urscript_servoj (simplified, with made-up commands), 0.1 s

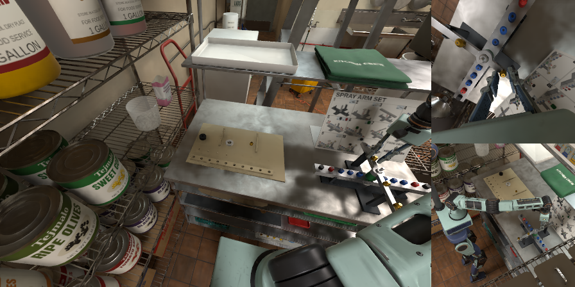R joints 61 66 60 52 -53 83 -159, 549 -408 144, 0 0 -100, 61 79 0, 25. Torso joints 423. Base. Camera -4 154 677, 65 16 -75, 24 -97 0
servoj([1.0575, 1.1603, 1.0440, 0.9136, -0.9258, 1.4453, -2.7822])
rq_move(208)
set_torso([0.423])
set_base([0.000, 0.000, 0.0000])

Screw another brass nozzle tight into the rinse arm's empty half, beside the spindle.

servoj([1.0594, 1.1579, 1.0442, 0.9202, -0.9250, 1.4431, -2.7796])
rq_move(255)
set_base([0.000, 0.000, -0.0001])
